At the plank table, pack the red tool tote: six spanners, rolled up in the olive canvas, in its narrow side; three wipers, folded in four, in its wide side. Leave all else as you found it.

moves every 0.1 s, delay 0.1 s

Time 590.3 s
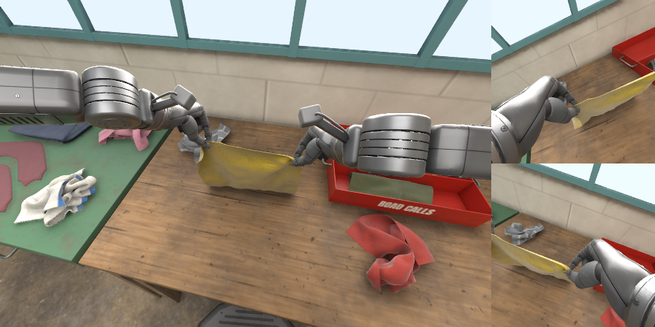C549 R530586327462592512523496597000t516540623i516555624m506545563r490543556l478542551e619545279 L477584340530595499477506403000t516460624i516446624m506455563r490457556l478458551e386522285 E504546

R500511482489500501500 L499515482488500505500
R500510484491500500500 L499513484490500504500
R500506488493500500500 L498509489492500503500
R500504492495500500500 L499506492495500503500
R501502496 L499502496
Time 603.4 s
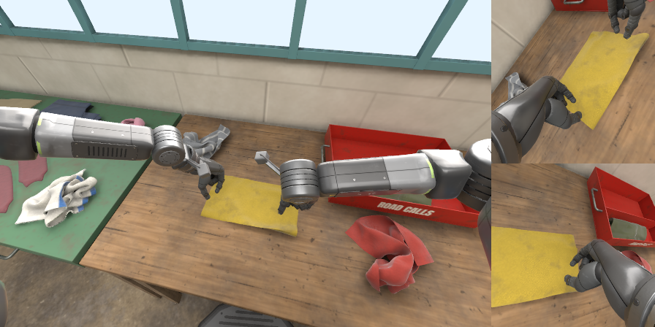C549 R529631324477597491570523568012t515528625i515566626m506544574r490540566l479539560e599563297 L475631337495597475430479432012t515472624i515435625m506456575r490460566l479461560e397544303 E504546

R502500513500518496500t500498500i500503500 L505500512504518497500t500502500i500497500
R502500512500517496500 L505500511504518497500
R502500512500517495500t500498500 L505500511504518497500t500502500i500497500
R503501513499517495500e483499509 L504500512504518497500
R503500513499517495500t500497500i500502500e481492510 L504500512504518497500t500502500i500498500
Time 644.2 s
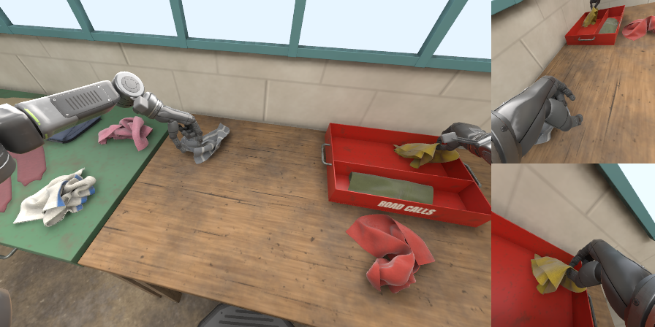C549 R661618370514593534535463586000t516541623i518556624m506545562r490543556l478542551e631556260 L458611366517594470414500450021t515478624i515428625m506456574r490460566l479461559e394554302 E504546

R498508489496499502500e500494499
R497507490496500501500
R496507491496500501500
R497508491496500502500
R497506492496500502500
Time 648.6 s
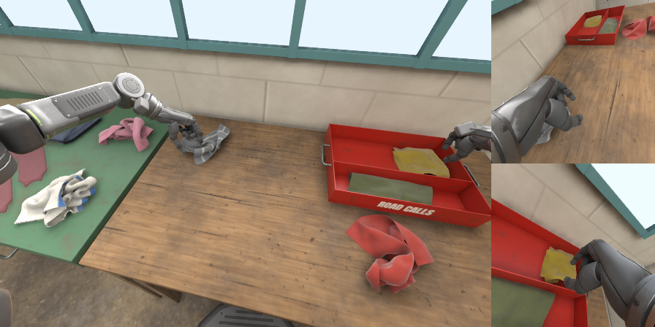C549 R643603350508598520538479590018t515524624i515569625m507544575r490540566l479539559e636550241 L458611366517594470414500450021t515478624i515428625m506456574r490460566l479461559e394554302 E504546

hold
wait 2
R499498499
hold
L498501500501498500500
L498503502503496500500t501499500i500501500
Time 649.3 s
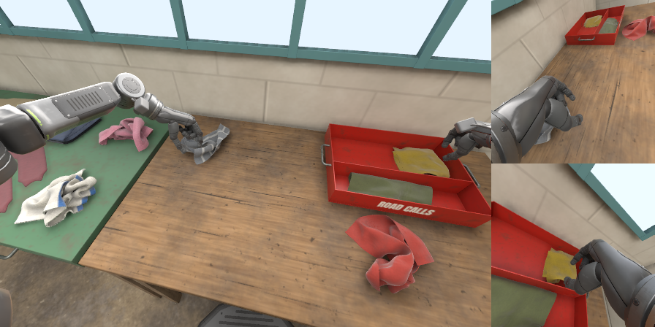C549 R641601350508598519538479590018t515524624i515569625m507544575r490540566l479539559e636550240 L458611366517594471414500449021t515478624i515428625m506456574r490460566l479461559e394554302 E504546

L497506504505493501500
L496508506506490501500t500498500
L496510507507488502500t500494499i500504499m500500499r500500499
L496512508508486502500t500499500i499500500m500500501r501500500
L496512509509486502500t500494499i500506499m500500499r500500499
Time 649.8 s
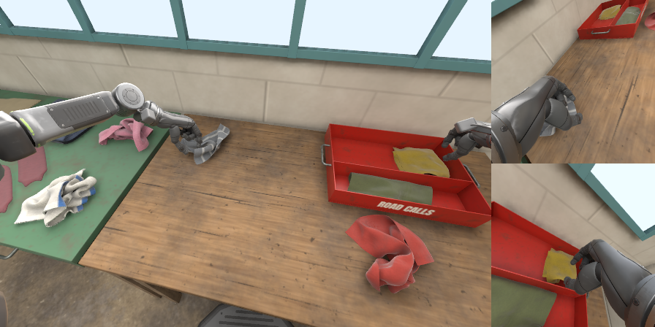C549 R641601350508598519538479590018t515524624i515569625m507544575r490540566l479539559e636550240 L457616370518597483423503436016t515474624i515431625m506456574r490460566l479461559e391554299 E504546

L496513509509486502500t500501500i500501500m500500501r500500501
L496513509509486502500t500496499i501504499m500500499r499500500e497490497
L496512508509486502500t500502501i500498501e500486500
L497512507508486503500t500499500i500501500m500499500e505483504
L499512506507487503500t500494499i500506499m500500499r500499498l500500499e508484506
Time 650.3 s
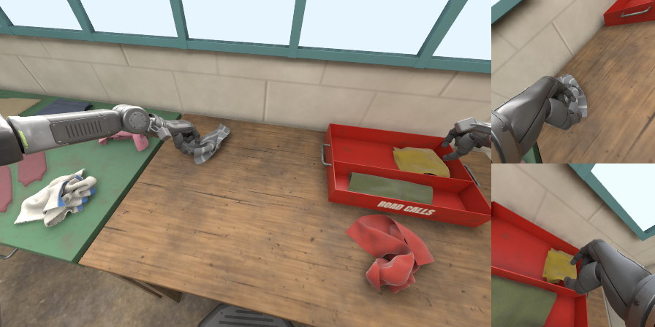C549 R641601350508598519538479590018t515524624i515569625m507544575r490540566l479539559e636550240 L455623376517599503441512420013t515473624i516432625m506457573r490460566l479461559e389551297 E504546

L500511505506488502500t500502500i499500500m500500501r501500500l500500501e508493507
Re501498501 L501511504504489502500
L500510505504489502500r500500501
L500509506505489502500e496531497
L498510505505489502500
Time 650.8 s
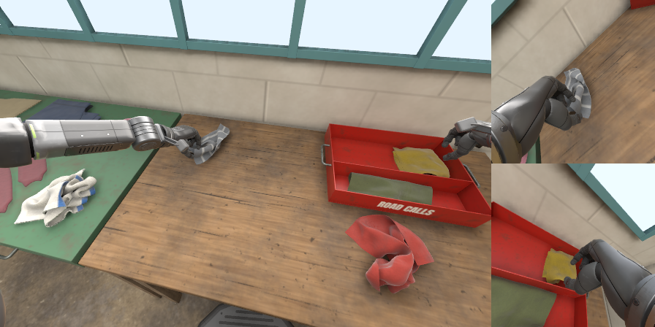C549 R641601350508598519538479590018t515524624i515569625m507544575r490540566l479539559e636549240 L455629379511598514458517411015t515475624i515432625m506457574r490460566l479461560e391550300 E504546

L498507504504492501500
L500503502503495501500
L500501500
hold
hold
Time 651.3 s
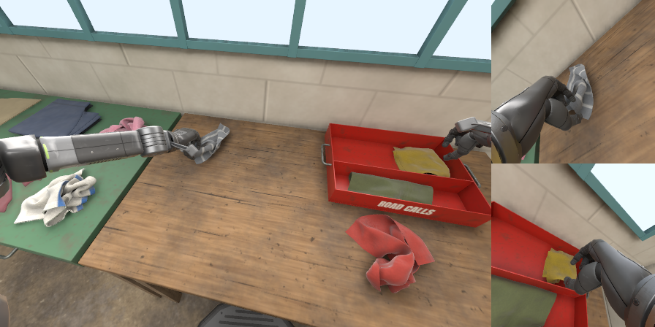C549 R641601350508598519538479590018t515524624i515569625m507544575r490540566l479539559e636549240 L455632381507598520467521408015t515475624i515432625m506456574r490460566l479461560e391560299 E504546

hold
hold
L498499499
L497499499
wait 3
L500501498498502501500t500499500i500501500
L500502497496505501500t500494499i501506499m500500499r500500499l500500499
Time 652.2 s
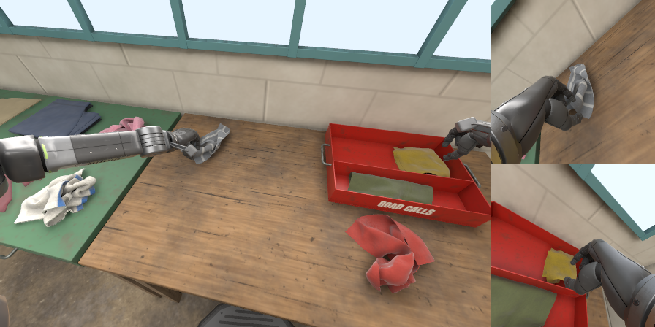C549 R641601350508598519538479590018t515524624i515569625m507544575r490540566l479539559e636549240 L455632381507598520467521408015t515475624i515432625m506456574r490460566l479461560e390560298 E504546

L500504496494508502500t500498500i500502500m499500500r500500501
L499505495493509503500t501491498i501508498m500500498r500500498l500500498
L499506496493508503500t500501501i500499501m500500501r500500501l500501500
L500507499494506503500t500497499i500504499m501500500r500500499l501500500
L500509501495504503500t499504501i499496501m500500501r500500501l501500501e511499508
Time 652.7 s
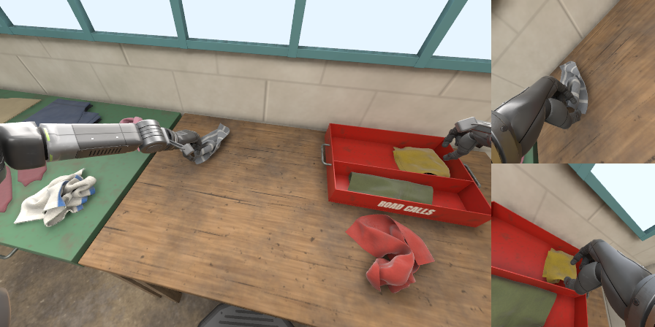C549 R641601350508598519538479590018t515524624i515569625m507544575r490540566l479539559e636549240 L455635379505599509455510411006t516468623i516438624m506457573r490460565l478461559e394553302 E504546

L501509503496503502500m500500501e509505506
L502509505496502502500e510508507
L503506507497501502500e512505508
L503506504498500501500
L500504502t500498500i500502500
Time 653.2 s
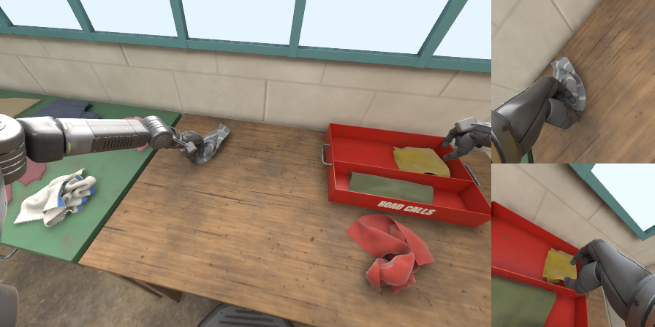C549 R641601350508598519538479590018t515524624i515569625m507544575r490540566l479539559e636549240 L456640381500600501450501413011t515472624i515435625m506457575r490460566l479461560e400554306 E504546

L499504499t501495499i501505499m500500499
L499502499t500499500i500501500m499500500
Lt500495499i500505499m500500499r500500499
Lt500501501i500499501m500500501r500500501
Lt500496499i500504499m500500499r500500499l500500499
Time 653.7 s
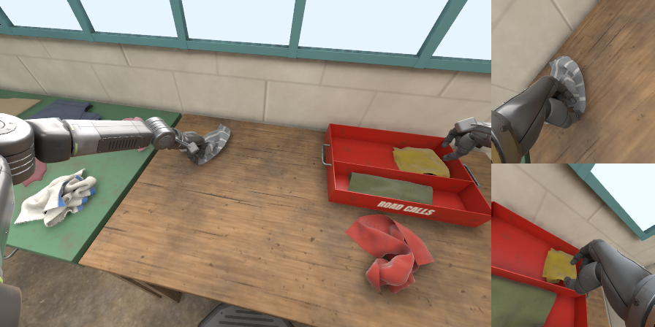C549 R641601350508598519538479590018t515524624i515569625m507544575r490540566l479539559e636549240 L456641382500600501450501413007t515469624i515438625m506457574r490460566l479461560e401556307 E504546

Lt501486496i502514496m500500497r500500497l500500498
Lt502476491i504523491l500500497
Lt503477491i504522490m500500497r500500497
R499498499500501499500 Lm500500497r500500497l501499498
Lm500500497r500500497l501499498
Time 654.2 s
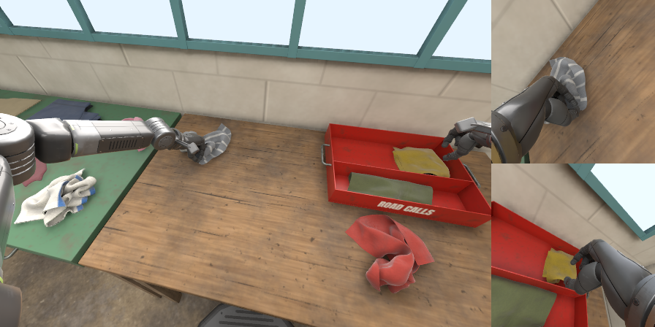C549 R641601350508598519538479590018t515524624i515569625m507544575r490540566l479539559e636549240 L456642382500600500450501413000t516460622i517446623m506457571r490460563l479461557e401556307 E504546

R499498500500500500500 Lt502480491i503520490m500500497r500500497l501499498
Lt502479491i503521490m500500497r500500497l500500498
Lm500500497l500500498
Lm500500497r500499498l500500498
Lt502478490i504522489r500499498l500499498
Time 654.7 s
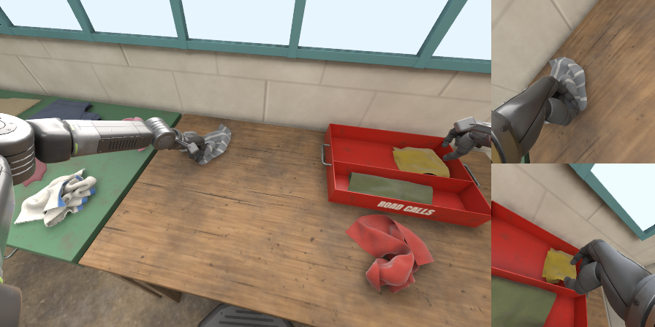C549 R641601350508598519538479590018t515524624i515569625m507544575r490540566l479539559e636549241 L456642382500600500450501413000t516460622i517446624m506456566r490460559l479460553e401556307 E504546

Lm500499498
Lr500499499l500499499
hold
Lm500499499r499499499
Lr499499499
L499499499r499498499
L499496498
L499493497
L499490496501500499500
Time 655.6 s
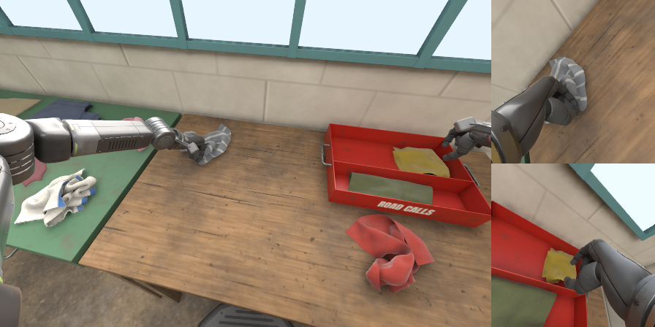C549 R641601350508598519538479590018t515524624i515569625m507544575r490540566l479539559e636549241 L456641381500600500450500413000t516460622i517445624m506455563r490457556l478458551e401555307 E504546

L500488495502500499500
L501487495502500499500
L500489496
R499499499 L500492497501500499500
L500494498
